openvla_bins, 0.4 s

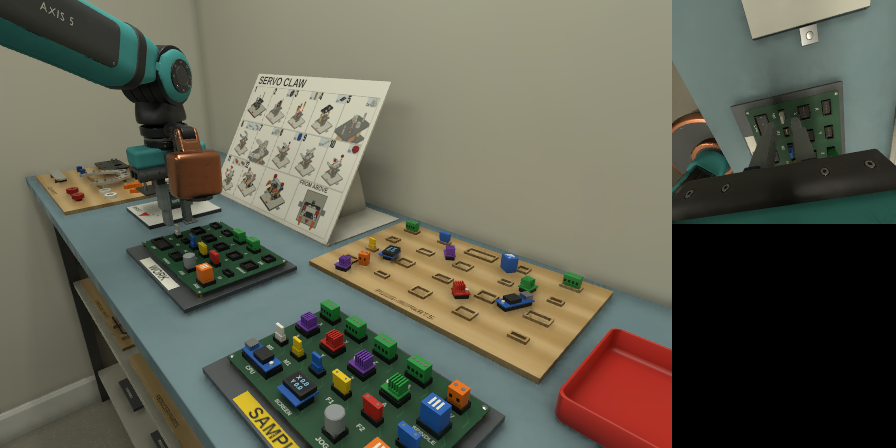R -268 -14 713, 0 93 38, 75 -25 61, 21. Camera 313, 0 -93 -38

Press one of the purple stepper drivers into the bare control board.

185 124 103 132 116 119 49
